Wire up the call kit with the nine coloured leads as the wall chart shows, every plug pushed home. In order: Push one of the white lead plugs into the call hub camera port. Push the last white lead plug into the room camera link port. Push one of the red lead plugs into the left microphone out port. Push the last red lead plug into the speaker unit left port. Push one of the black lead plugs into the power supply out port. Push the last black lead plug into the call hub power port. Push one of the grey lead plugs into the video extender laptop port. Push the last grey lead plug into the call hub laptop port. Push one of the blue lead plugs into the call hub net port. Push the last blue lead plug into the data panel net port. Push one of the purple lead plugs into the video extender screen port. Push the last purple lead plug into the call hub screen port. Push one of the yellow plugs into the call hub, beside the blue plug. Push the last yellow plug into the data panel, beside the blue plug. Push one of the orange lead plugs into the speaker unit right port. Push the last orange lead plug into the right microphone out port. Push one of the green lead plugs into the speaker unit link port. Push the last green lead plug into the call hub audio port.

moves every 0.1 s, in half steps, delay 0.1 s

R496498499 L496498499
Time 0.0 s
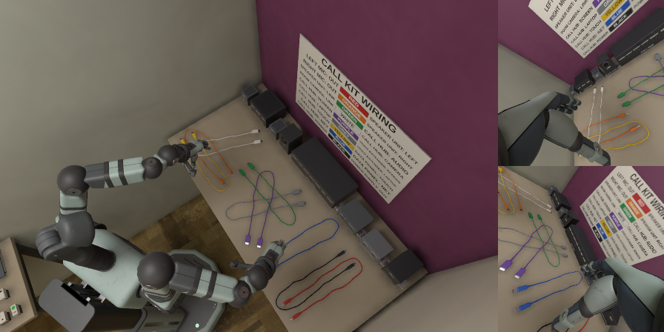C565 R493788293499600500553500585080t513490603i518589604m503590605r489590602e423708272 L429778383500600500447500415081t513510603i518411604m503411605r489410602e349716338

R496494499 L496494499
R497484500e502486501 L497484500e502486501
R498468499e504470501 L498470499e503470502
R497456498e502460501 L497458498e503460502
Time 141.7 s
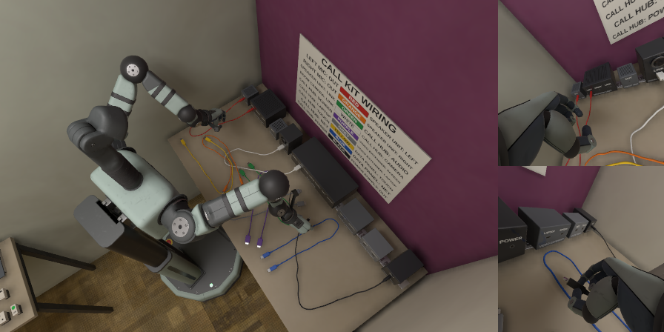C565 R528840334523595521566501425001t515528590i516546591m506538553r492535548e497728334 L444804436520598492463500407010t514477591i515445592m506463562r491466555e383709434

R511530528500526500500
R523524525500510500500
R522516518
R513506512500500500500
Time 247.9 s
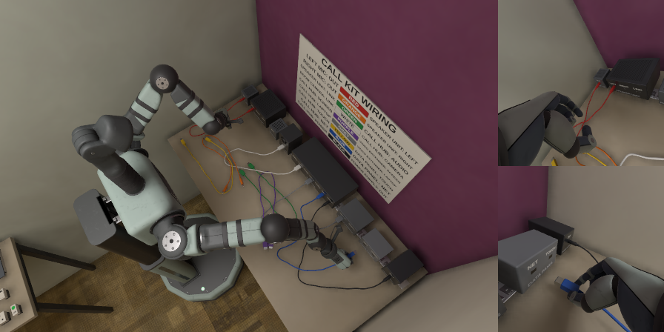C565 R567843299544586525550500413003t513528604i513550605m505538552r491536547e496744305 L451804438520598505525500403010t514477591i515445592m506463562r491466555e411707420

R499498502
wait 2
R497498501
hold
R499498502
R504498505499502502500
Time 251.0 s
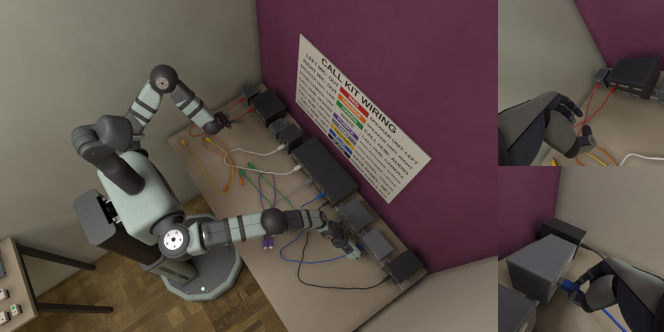C565 R577843307541589521546500411002t513529603i513550605m505538552r491536547e495755313 L451804438520598505525500403010t514477591i515445592m506463562r491466555e411707420

R502496504t505529485i506470483
R504496508t505530485
R507496512
R508496513
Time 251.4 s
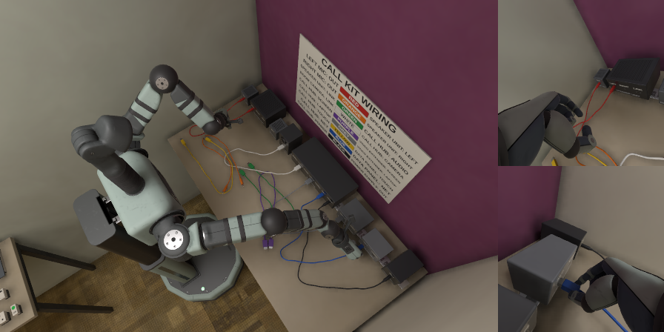C565 R578843307541589520546499411002t512529603i513550605m505538552r491536547e495755313 L451804438520598505524500403010t514477591i515445592m506463562r491466555e411707420

R508496513i507470482
R510494514
R512494518
R513496521
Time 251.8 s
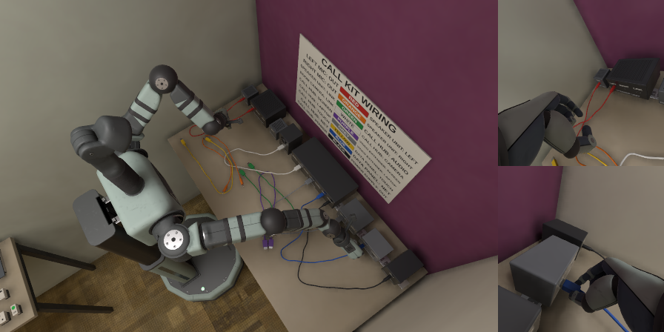C565 R579843307541589520545499411002t510530603i513550605m505538552r491536547e494757314 L451804438520598505524500403010t514477591i515445592m506463562r491466555e411707420

R514496522t509529485
R513496521
R509494518
Rt507528485i507468482
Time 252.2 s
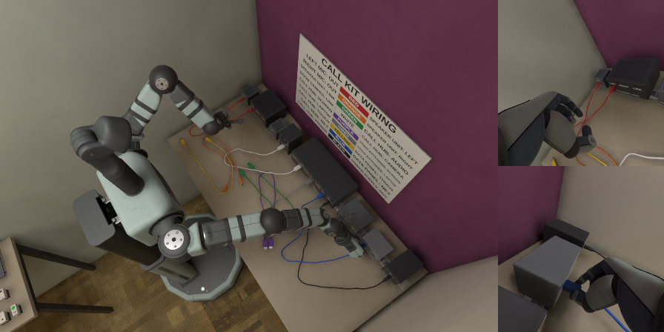C565 R580843308541589519545499411001t510530603i513551605m505538552r491536547e494760315 L451804438520598505524500403010t514477591i515445592m506463562r491466555e411707420

hold
hold
R504494515501498498500t504516494i503481492
R502492511499498502500t501501500i500498500
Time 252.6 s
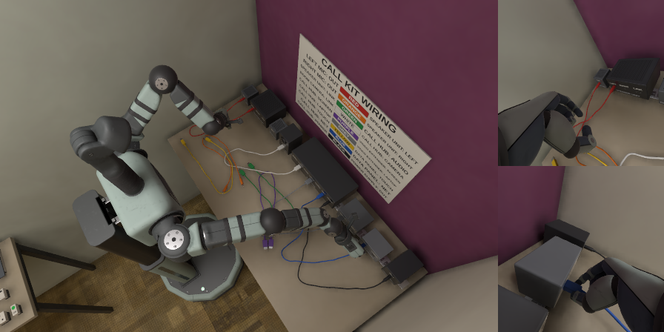C565 R580843308541589519545499411001t509531603i513551605m505538552r491536547e494760315 L451804438520598505524500403010t514477591i515445592m506463562r491466555e411707420

R499492509t501499500i500499500
R495492507501496503500t501498500i500499499
R493494503499498504500t501498500i500498499
R493494500t500498500i500498499
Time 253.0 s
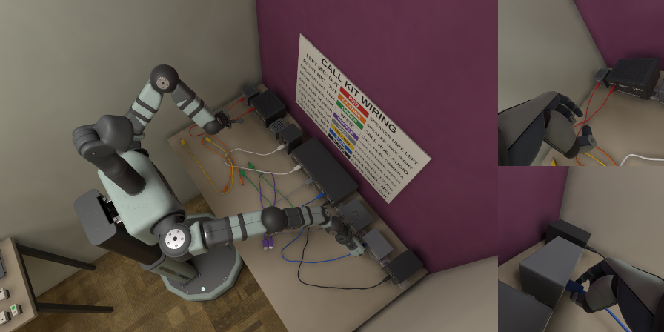C565 R581843309538590519546499411004t509530603i512556606m505538552r491536547e494759316 L451805438520598505525500403010t514477591i515445592m506463562r491466555e411707420

R493492500499500502500t500495500i500500499
R491488499498500503500
R486478495i501500499
R476468489t501497501i501501499m500500502r500499501
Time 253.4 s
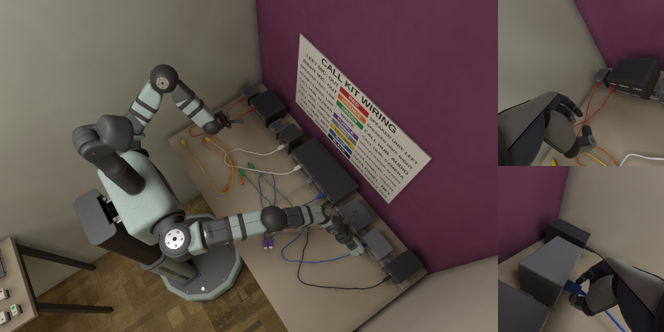C565 R580842309536591518546499411009t509526603i512558605m505538552r491536547e494757316 L451804438520598505525500403010t514477591i515445592m506463562r491466555e411707420

R458456481504496501500t502493502i500505500m500499505r500499504
R439448480510492500500t503492501m500498506r501498505
R419450488518482502500t502494501m500499506r501498506e490386437
R403462499524470507500m500500505r500499505
